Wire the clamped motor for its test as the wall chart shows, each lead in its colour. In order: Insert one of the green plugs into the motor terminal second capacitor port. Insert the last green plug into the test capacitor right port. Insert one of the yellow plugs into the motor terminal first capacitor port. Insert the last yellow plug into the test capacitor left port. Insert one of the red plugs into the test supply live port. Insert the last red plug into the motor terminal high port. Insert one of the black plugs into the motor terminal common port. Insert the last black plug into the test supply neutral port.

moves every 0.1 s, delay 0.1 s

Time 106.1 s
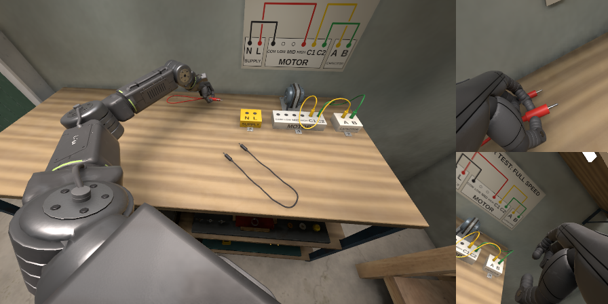C550 R586529303511592537527461588013t514521590i514558591m505537562r492534555l482533550e613516203 L482604409540591492481500402002t515472590i516452592m506462553r491465547l482465543e417568327 E532550

L512483493509506509500t502488494i502512493r500499500
L518477491512510513500t502487494i503512493
L525469488516513517500
L529465486519515520500t501487494l500500499
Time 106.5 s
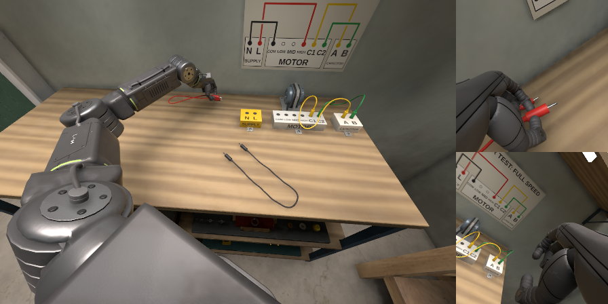C550 R586529303511592537527461588013t514521590i514558591m505537562r492534555l482533550e613516203 L486599407530596499474507404001t515471590i515453591m506462553r491464547l482465543e418567328 E532550

L532465485521516522500
L534469484522517523500
L535477483522517524500e517492510
L535484483522517524500e519495510
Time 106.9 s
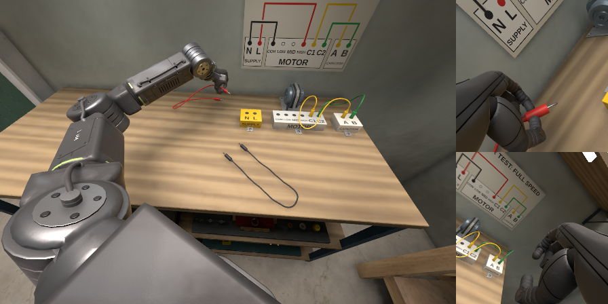C550 R586529303511592537527461588013t514521590i514558591m505537562r492534555l482533550e613516203 L495588404507598518453519414001t515471590i515452591m506462553r491464547l481465543e421565330 E532550

L535490482522517524500
L535494482522517524500
L535497482522517523500
L535498482522517523500
